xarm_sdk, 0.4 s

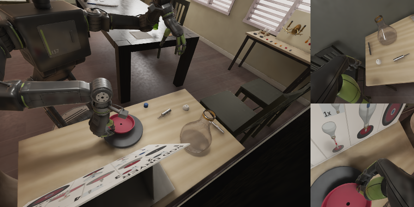R 532 -100 831, -1 50 -87, 1 -87 -50, 0, tips 15 40 124, 24 51 126, 5 53 124, -10 43 56, -22 42 51. L 496 348 1051, 0 0 -100, -100 0 0, 96, tips 15 12 123, 21 -106 124, 4 -106 125, -13 -107 122, -28 -104 102. Base. Camera 836 -310 1379, -34 61 -71, 79 60 13
right.set_servo_cartesian([532.3, -100.1, 831.4, -150.3, 0.2, 0.5])
right.set_gripper_position(0)
right.move_thumb(14.6, 40.0, 124.1)
right.move_index(23.5, 50.7, 125.6)
right.move_middle(5.4, 52.7, 124.2)
right.move_ring(-10.1, 43.3, 55.7)
right.move_little(-22.0, 41.6, 51.0)
left.set_servo_cartesian([495.6, 347.8, 1051.1, 179.8, -0.1, -90.0])
left.set_gripper_position(850)
left.move_thumb(15.0, 12.0, 123.1)
left.move_index(21.1, -105.6, 124.2)
left.move_middle(4.0, -106.2, 125.3)
left.move_ring(-12.6, -106.9, 121.5)
left.move_little(-28.2, -104.3, 102.2)
base.move(0.0, 0.0, 0.0)

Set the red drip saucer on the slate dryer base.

right.set_servo_cartesian([533.1, -98.3, 829.4, -150.1, 0.0, 0.6])
right.move_thumb(18.5, 60.3, 115.9)
right.move_index(21.5, 40.7, 121.5)
right.move_middle(5.2, 45.6, 120.9)
right.move_ring(-10.2, 43.6, 55.4)
right.move_little(-21.6, 41.6, 51.2)
left.set_servo_cartesian([495.4, 347.1, 1051.4, 179.9, -0.1, -90.0])
